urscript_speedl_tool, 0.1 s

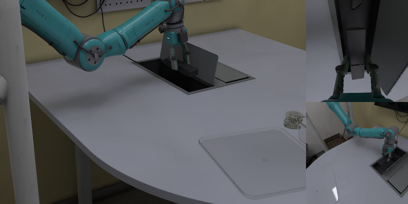R 106 583 1697, 16 99 0, 82 -14 56, 41. Camera 1398, 0 40 92, 100 -1 0

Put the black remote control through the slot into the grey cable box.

speedl(in_tool([0.023, 0.030, 0.043, 0.00, -0.02, 0.11]), a=5)
rq_move(166)
